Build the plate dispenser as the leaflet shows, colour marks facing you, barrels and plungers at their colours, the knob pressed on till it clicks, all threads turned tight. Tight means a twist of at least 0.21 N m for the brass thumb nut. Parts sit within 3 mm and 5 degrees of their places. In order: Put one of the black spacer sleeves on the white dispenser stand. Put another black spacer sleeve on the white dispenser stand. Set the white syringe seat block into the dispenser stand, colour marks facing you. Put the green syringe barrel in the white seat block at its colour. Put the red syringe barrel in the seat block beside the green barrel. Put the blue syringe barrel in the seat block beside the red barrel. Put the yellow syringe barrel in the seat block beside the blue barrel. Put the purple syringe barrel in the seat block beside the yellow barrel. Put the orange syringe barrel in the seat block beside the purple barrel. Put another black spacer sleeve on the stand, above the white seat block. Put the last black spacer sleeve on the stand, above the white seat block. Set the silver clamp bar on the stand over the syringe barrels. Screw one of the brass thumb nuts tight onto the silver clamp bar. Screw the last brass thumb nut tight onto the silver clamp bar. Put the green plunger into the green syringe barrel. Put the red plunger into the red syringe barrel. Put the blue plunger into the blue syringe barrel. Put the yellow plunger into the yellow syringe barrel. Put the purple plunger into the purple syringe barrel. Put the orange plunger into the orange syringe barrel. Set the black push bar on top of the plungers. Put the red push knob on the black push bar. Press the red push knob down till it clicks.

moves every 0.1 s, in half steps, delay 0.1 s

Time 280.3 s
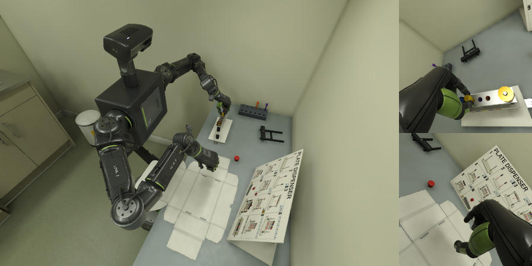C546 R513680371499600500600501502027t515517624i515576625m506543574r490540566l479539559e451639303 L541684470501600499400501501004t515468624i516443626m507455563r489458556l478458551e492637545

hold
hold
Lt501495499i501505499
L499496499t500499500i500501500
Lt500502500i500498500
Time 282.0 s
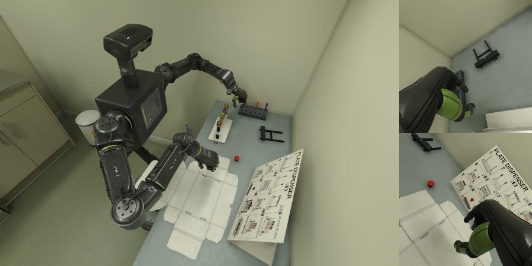C546 R513680371499600500600501502027t515517624i515576625m506543574r490540566l479539559e451639303 L571681487500600507400500507014t515474624i515432625m506456573r490460565l478461559e495637543

L589516545506506497500
L589516545506506497500
L587516547508506497500
L590514546508506497500
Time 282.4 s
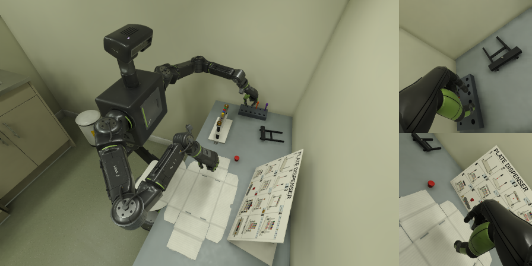C546 R513680371499600500600501502027t515517624i515576625m506543574r490540566l479539559e451639303 L591685497501599512401500511014t515474624i515432625m506457574r490460565l478461559e502640537

L590516546507504498500
L589516545507504498500
L587514544508506497500
L577510537507506495500
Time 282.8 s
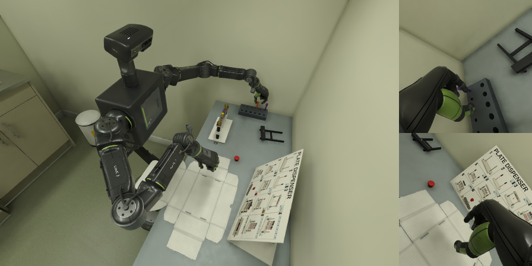C546 R513680371499600500600501502027t515517624i515576625m506543574r490540566l479539559e451639303 L611689508502599516401499515014t515474624i515432625m506457574r490460565l478461559e513643525

L565508532506504497500
L554506527506502497500
L541504521
L525502511503502497500
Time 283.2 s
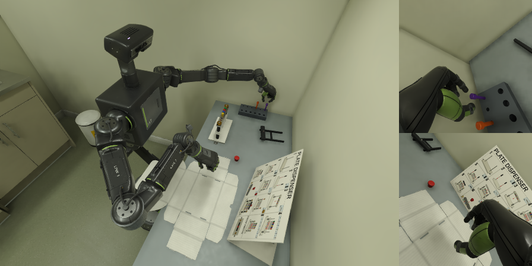C546 R513680371499600500600501502027t515517624i515576625m506543574r490540566l479539559e451639303 L624692515503598519401500517014t515474624i515432625m506457574r490460565l478461559e523641509

hold
hold
hold
hold
